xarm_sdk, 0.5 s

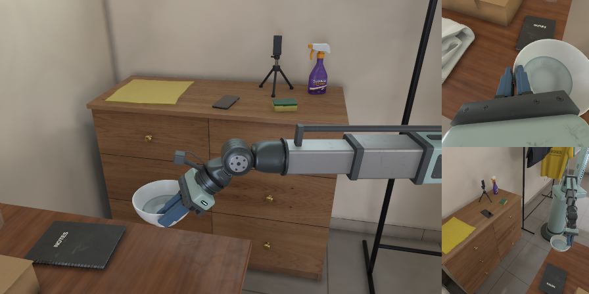R 867 -412 137, 70 -30 -65, -28 -95 13, 12. Camera 1100 229 663, -46 -76 -46, -85 52 -2
arm.set_servo_cartesian([867.3, -411.5, 136.8, 168.6, -48.7, -7.8])
arm.set_gripper_position(109)

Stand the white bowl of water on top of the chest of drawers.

arm.set_servo_cartesian([797.8, -515.2, 168.2, 165.2, -48.7, -13.2])
arm.set_gripper_position(2)
